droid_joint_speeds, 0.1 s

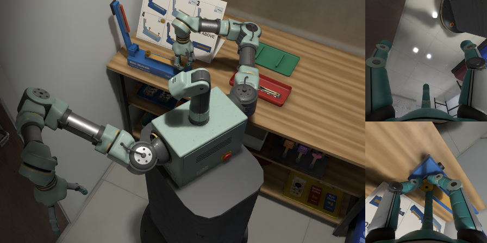R joints 87 48 -77 108 -133 126 149, 473 -248 875, 0 -1 -100, 69 72 -1, 20, tips 0 -16 146, 17 1 145, -12 15 146. L joints 116 31 45 124 10 125 58, 47 503 1051, 0 0 -100, 0 -100 0, 142, tips 0 82 147, 71 -41 147, -71 -41 147. Torso joints 243. Camera -587 496 2187, 49 -34 -80, -57 -82 1

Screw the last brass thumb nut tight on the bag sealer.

[0.02, -0.01, -0.01, -0.01, 0.00, 0.03, 0.01, 0.97, -0.005, -0.061, 0.030, 0.099, -0.039, 0.041, -0.030, 0.110, 0.051, 0.00, 0.00, 0.00, 0.00, 0.00, 0.00, 0.00, 0.00, 0.000, 0.000, 0.000, 0.000, 0.000, 0.000, 0.000, 0.000, 0.000, 0.000]
